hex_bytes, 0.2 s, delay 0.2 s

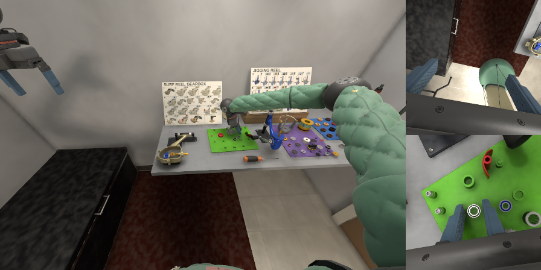R 250 601 726, 49 87 -11, -22 0 -98, 29. L -534 191 438, 0 100 0, 100 0 7, 110. Base. Head -4 41. Camera 1424, 0 66 75, 100 0 0

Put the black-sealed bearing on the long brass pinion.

80C7FF7F5800800800FFF800800800800800800000800800800800800
